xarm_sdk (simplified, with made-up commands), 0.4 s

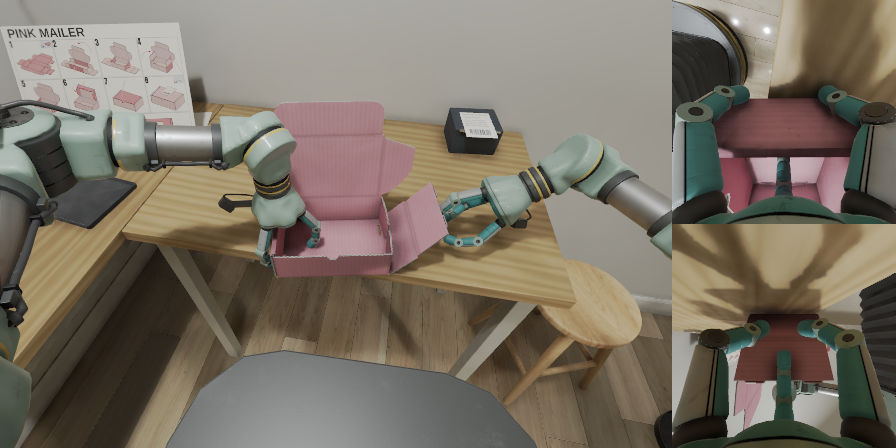R 554 -139 860, -14 78 -61, -90 15 40, 38, tips 0 -27 147, 23 13 147, -24 14 146. L 500 169 817, 1 -2 -100, 77 64 -1, 85, tips 0 51 147, 44 -25 147, -42 -25 147. Base. Head 8 48. Camera 104 11 1340, 66 9 -75, 14 -99 0
right.set_servo_cartesian([554.2, -139.4, 859.9, 146.8, 43.4, -123.7])
right.set_gripper_position(228)
right.move_thumb(0.0, -27.1, 146.5)
right.move_index(23.2, 13.3, 146.7)
right.move_middle(-23.7, 13.8, 146.4)
left.set_servo_cartesian([500.0, 169.0, 816.6, -179.5, 1.1, 129.7])
left.set_gripper_position(507)
left.move_thumb(0.0, 51.1, 146.7)
left.move_index(44.0, -25.2, 146.6)
left.move_middle(-42.4, -25.3, 146.6)
base.move(0.0, 0.0, 0.0)
head.move(8.0, 48.1)

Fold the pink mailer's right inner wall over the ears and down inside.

right.set_servo_cartesian([544.1, -76.6, 891.3, 143.7, 45.7, -125.8])
right.set_gripper_position(229)
right.move_thumb(0.0, -27.0, 146.5)
right.move_index(23.1, 13.2, 146.7)
right.move_middle(-24.0, 14.0, 146.4)
left.set_servo_cartesian([500.2, 169.6, 813.7, -179.7, 0.6, 129.7])
left.set_gripper_position(529)
left.move_thumb(0.0, 51.4, 146.7)
left.move_index(44.7, -25.5, 146.5)
left.move_middle(-48.3, -26.2, 147.5)
